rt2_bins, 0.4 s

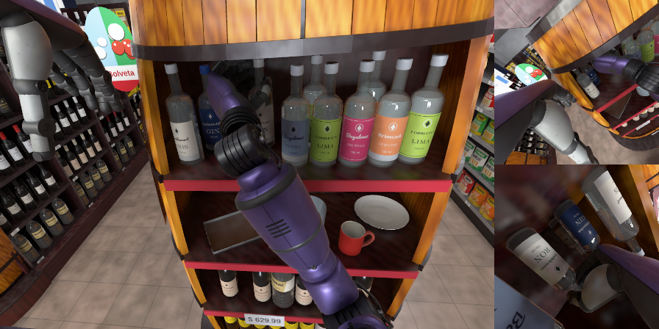R 844 -195 579, 85 -47 24, 48 87 0, 23, tips 26 58 217, 36 107 219, 7 108 218, -22 104 213, -48 108 191. L 492 110 615, 0 1 -100, -100 -1 0, 168, tips 26 19 216, 37 -182 218, 7 -183 219, -22 -184 213, -49 -181 180. Camera 84 -260 779, 83 13 -54, 11 -99 -8

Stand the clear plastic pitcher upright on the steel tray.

0 128 128 132 128 128 128 241 128 128 128 128 128 128 128 128 128 128 128 128 128 128 128 128 128 128 128 128 128 0 128 128 128 128 128 128 128 128 128 128 128 128 128 128 128
